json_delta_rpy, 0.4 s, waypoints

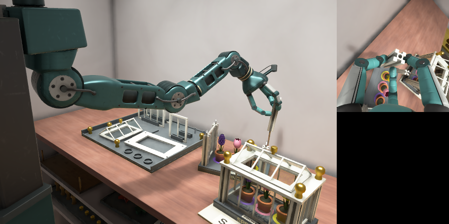R 637 -455 250, -6 -69 -72, -100 8 1, 27, tips 0 -23 153, 18 11 152, -19 11 152. Base. Camera -392 -540 573, 84 42 -34, 45 -89 2

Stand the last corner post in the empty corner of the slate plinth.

{"arm": {"position": {"x": 0.2, "y": 3.6, "z": -10.9}, "rotation": {"roll": -2.3, "pitch": 0.1, "yaw": 0.0}, "grip": 0.08, "thumb": {"thumb_x": 0.0, "thumb_y": 5.5, "thumb_z": -2.5}, "index": {"index_x": -0.2, "index_y": -3.1, "index_z": -0.6}, "middle": {"middle_x": 1.0, "middle_y": -3.0, "middle_z": -1.0}}}
